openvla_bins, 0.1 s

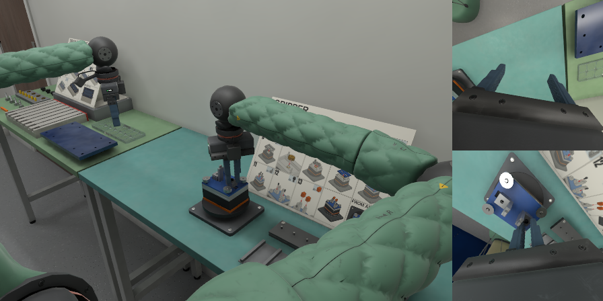R 18 73 961, 6 89 46, 98 -15 15, 13. L -356 -108 1169, 5 89 46, -29 -43 86, 88. Camera 1487, -5 -89 -46

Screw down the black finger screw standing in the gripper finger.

129 128 128 125 97 114 30 128 128 128 128 128 128 204
